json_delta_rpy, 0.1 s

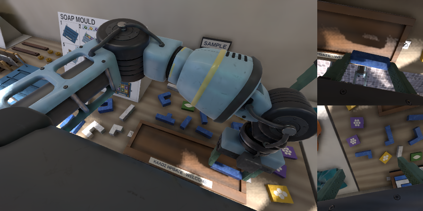R 499 -265 1098, 0 0 -100, 1 100 0, 110. L 313 -125 937, -24 1 -97, -7 -100 1, 78. Base. Head 21 53. Camera 175 26 1322, 56 22 -80, 36 -93 0

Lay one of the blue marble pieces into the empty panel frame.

{"left": {"position": {"x": -4.7, "y": -5.5, "z": -6.6}, "rotation": {"roll": 0.0, "pitch": 0.2, "yaw": 1.2}, "grip": 0.63}}
